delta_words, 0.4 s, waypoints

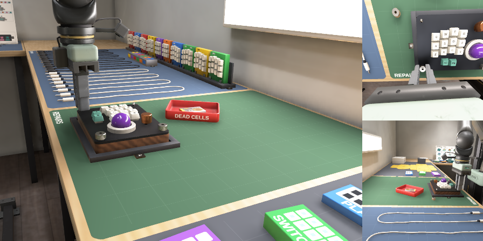R -196 190 623, 0 100 0, 50 0 -86, 15. Base. Camera 235, 1 34 94, 100 -3 0

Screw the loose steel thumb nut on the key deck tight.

R left 1 down 1 cw 55 close 15 B500500500
